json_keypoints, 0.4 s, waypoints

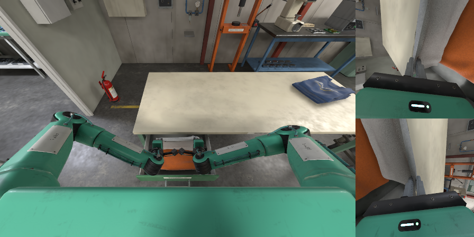R 472 -106 855, 84 0 -55, 55 0 84, 10. L 466 102 854, 83 -1 -56, -56 0 -83, 8. Base. Head 0 52. Camera 130 0 1499, 62 0 -79, 0 -100 0
{"right": {"points": [371.6, -106.7, 920.9, 464.0, -106.5, 842.9, 480.2, -106.4, 867.7]}, "left": {"points": [366.5, 102.8, 921.5, 457.9, 101.8, 842.4, 473.7, 101.9, 865.6]}, "base": [0.0, 0.0, 0.000], "head": [0.000, 0.901]}

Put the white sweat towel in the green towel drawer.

{"right": {"points": [316.4, -107.5, 869.3, 386.9, -107.6, 771.2, 406.9, -107.5, 789.3]}, "left": {"points": [311.0, 103.4, 869.9, 380.0, 102.4, 770.9, 399.8, 102.6, 788.1]}, "base": [0.0, -0.1, 0.000], "head": [0.002, 0.901]}
